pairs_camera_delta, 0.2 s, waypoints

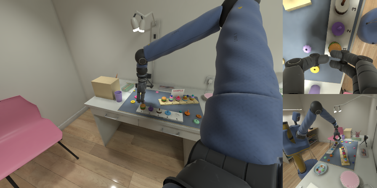R 4 58 777, 0 86 52, -23 50 -83, 0, tips 0 -13 157, 15 10 159, -15 10 159. Base. Head -37 31. Camera 535, 0 -86 -52

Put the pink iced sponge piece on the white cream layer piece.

position x=-12 y=-19 z=+35 rotation rx=+0.4 ry=-6.8 rz=-4.1 grip=+43 thumb thumb_x=+0 thumb_y=-22 thumb_z=+3 index index_x=+0 index_y=+24 index_z=+1 middle middle_x=+0 middle_y=+23 middle_z=+1 | base forward=+0 left=+0 turn_left=+0.0 | head pan=+0.2 tilt=+0.1
